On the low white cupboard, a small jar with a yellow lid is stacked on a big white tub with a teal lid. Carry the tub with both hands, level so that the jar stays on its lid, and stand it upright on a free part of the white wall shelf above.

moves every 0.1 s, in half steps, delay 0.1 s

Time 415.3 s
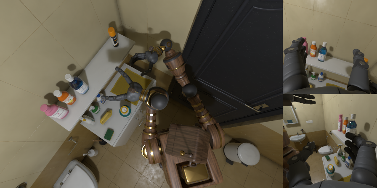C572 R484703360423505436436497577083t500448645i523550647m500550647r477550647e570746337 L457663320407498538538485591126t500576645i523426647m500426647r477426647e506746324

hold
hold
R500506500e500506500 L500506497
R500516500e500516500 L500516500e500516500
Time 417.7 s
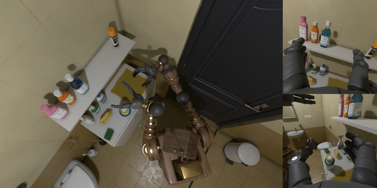C572 R484750360423505436436497577083t500448645i523550647m500550647r477550647e569795338 L457710319407498538538485591126t500576645i523426647m500426647r477426647e506792325

R502542499e500544500 L500542500e500542500
R502542499e500542500 L500542500e500542500
R502542499e500542500 L500542497e500544500
R500540497e500542500 L502542496e500542500
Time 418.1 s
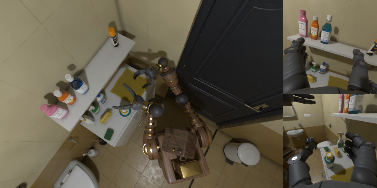C572 R484759360423505437436497577083t500448645i523550647m500550647r477550647e569804338 L458720319407498538538485591126t500576645i523426647m500426647r477426647e506802325

R497542500e499540498 L499542498e500542500
R497540500e500532497 L498540501e497538500
R499540498e500538497 L499540498e497540500
R500540497e500540500 L500540497e500540500
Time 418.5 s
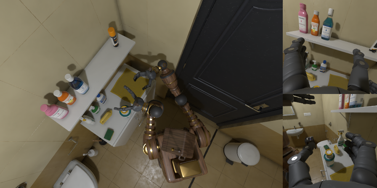C572 R484768360423505436436497577083t500448645i523550647m500550647r477550647e569812338 L457729319407498538537485591126t500576645i523426647m500426647r477426647e506811325

R502538499e502534499 L502536499e499538498
R503530500e505512489 L500530500e497530495
R503520500e505510494 L502520499e498522497
R500510497e502510499 L500510497
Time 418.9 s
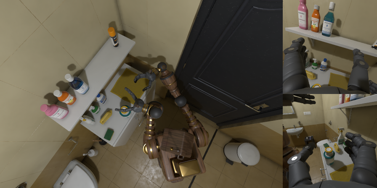C572 R484775360423505436436497577083t500448645i523550647m500550647r477550647e570817336 L457735319407498538537485591126t500576645i523426647m500426647r477426647e506818324

R500504500e500506503 L502504499
hold
hold
hold
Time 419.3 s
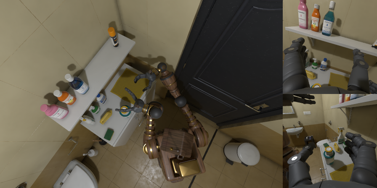C572 R484776360423505436436497577083t500448645i523550647m500550647r477550647e570818337 L457736319407498538537485591126t500576645i523426647m500426647r477426647e506818324

hold
R500502500 L499504498
R500510500e500510500 L499510498e500510500
R499518498e500518500 L500518500e499518498
R500526497e500526500 L500526500e499526498
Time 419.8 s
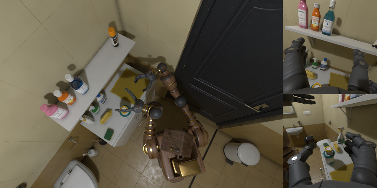C572 R484778360423505436436497577083t500448645i523550647m500550647r477550647e570820337 L457738320407498538538485591126t500576645i523426647m500426647r477426647e506820324

R500532497e500534500 L500532497e500532500
R500540497e500546503 L502538496e500540500
R501548502e497560507 L501548502e501546502
R502556503e497570510 L501556504e503554505
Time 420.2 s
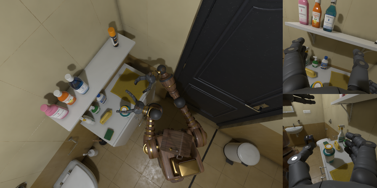C572 R484787360423505436436497577083t500448645i523550647m500550647r477550647e569831337 L457747319407498538538485591126t500576645i523426647m500426647r477426647e506829324

R503550500e497560507 L501550502e502550503
R502546499e500550503 L502544499e501546502
R500540497e500542500 L500542497e500542500
R499542498e500542500 L499542498e500542500
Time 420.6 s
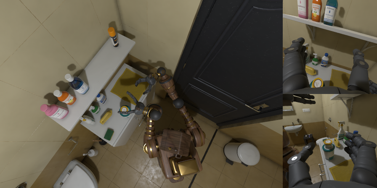C572 R484798360423505437436497577083t500448645i523550647m500550647r477550647e569843338 L457758319407498538538485591126t500576645i523426647m500426647r477426647e506840325

R498538497e500536497 L499540498e499538498
R499540498e500538497 L500540497e499540498
R500542497e500542500 L500542497e500542500
R502544499e500546500 L500544500e500544500
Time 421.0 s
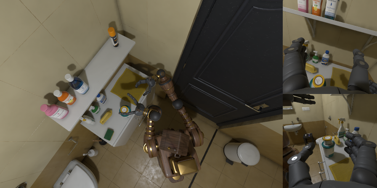C572 R484806360423505437436497577083t500448645i523550647m500550647r477550647e569849338 L457766319407498538538485591126t500576645i523426647m500426647r477426647e506847325

R500544500e500546500 L500544500e500544500
R500544500e498546501 L500544500e500544500
R502540499e500542500 L502540499e500542500
R500542500e500542500 L500542500e500542500
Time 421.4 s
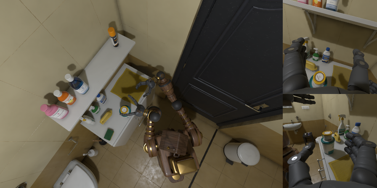C572 R484815360423505437436497577083t500448645i523550647m500550647r477550647e569859338 L457776319407498538538485591126t500576645i523426647m500426647r477426647e506857325

R500540500e500538500 L500540497e500540500
R499540498e500542500 L500540500e500540500
R500540497e500544500 L500540500e500542500
R500540497e500542500 L500540497e500542500
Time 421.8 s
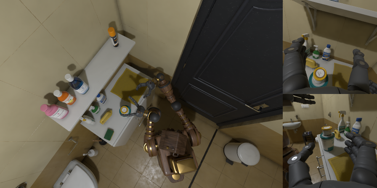C572 R484825360423505437436497577083t500448645i523550647m500550647r477550647e569868338 L457785320407498538538485591126t500576645i523426647m500426647r477426647e506866325

R500540500e500540500 L500540497e500540500
R499538498e499536498 L499540498e500538500
R499536498e500532497 L500538500e497538500
R499538498e500532497 L499536498e497538500
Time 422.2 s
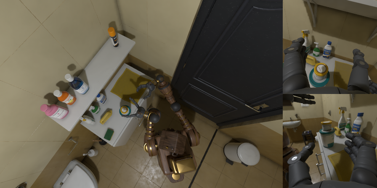C572 R484834360423505436436497577083t500448645i523550647m500550647r477550647e569879338 L457795319407498538537485591126t500576645i523426647m500426647r477426647e506877325

R500540500e502538499 L500538500e499538498
R502540499e500542500 L500542500e500542500
R502540499e500540500 L502540499e500542500
R503536500e503532498 L502536499e499536498
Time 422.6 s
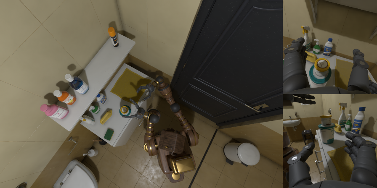C572 R484843360423505436436497577083t500448645i523550647m500550647r477550647e569888338 L457804319407498538537485591126t500576645i523426647m500426647r477426647e506886325

R503528500e504516492 L502528499e498530497
R500520500e503510493 L500520500e498520497
R499512498e500508497 L500512500e499512498
Re500506500
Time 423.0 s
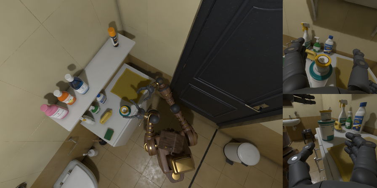C572 R484848360423505436436497577083t500448645i523550647m500550647r477550647e570890336 L457808319407498538538485591126t500576645i523426647m500426647r477426647e506891324

hold
hold
hold
L499504498494500502500
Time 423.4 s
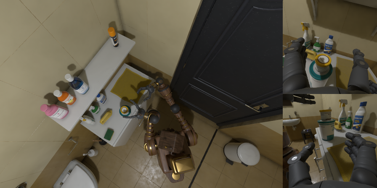C572 R484848360423505436436497577083t500448645i523550647m500550647r477550647e570891336 L457809320407498538538485591126t500576645i523426647m500426647r477426647e506891324

R500502503500500503500 L500508497488500504500
R498502504 L499518496483502507500
R498502504498500504500 L498530494479502508500
R497504507498500504500 L494554495485502506500
